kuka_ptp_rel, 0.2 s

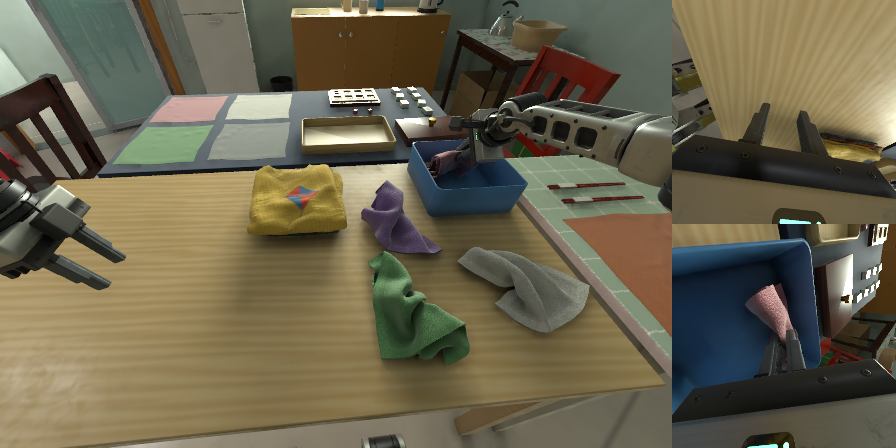R joints 84 41 -100 48 -92 38 -78, 701 -395 864, 64 -2 -77, 77 -2 64, 8. L joints 82 78 -85 107 105 -78 -64, 393 316 891, -1 -34 -94, 100 -2 0, 39. Torso joints 358. Base. Head -6 46. Camera 120 -8 1233, 69 -7 -72, -10 -99 0

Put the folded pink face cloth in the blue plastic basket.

R: PTP_REL {A1 0.27, A2 0.25, A3 0.04, A4 0.28, A5 1.15, A6 3.07, A7 -0.75}
R: GRIP(4.5)
